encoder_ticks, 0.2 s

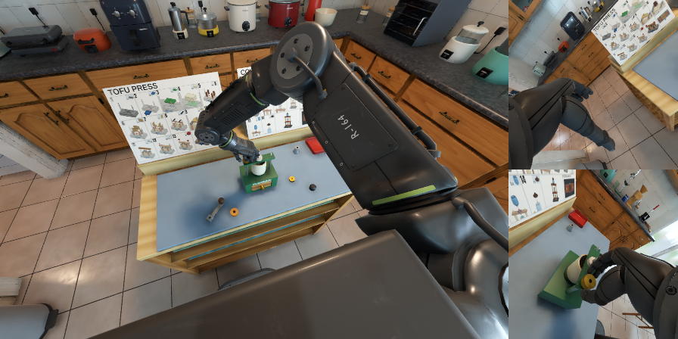R joints 107 -1 -142 80 110 -81 161, 515 -109 969, 0 0 -100, -11 -99 0, 30, tips 13 18 104, 20 60 106, 5 60 105, -8 34 55, -18 33 50. L joints 67 124 -59 121 106 -57 2, 325 488 1186, 0 0 -100, -100 0 0, 81, tips 13 10 103, 18 -89 104, 3 -89 105, -11 -90 102, -24 -88 86. Torso joints 804. Base. Head -17 54. Camera 122 -20 1464, 56 -17 -81, -29 -96 0
3271,2038,435,2953,3305,1126,3877,30,13,18,104,20,60,106,5,60,105,-8,34,55,-18,33,50,2814,3461,1382,3430,3256,1402,2065,81,13,10,103,18,-89,104,3,-89,105,-11,-90,102,-24,-88,86,804,0,0,2048,1853,2667

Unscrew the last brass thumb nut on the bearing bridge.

3271,2039,434,2954,3303,1128,3875,27,13,20,104,20,56,106,5,57,105,-8,34,55,-18,33,50,2814,3461,1382,3429,3257,1402,2065,81,13,10,103,18,-89,104,3,-89,105,-11,-90,102,-24,-88,86,804,0,0,2048,1853,2667
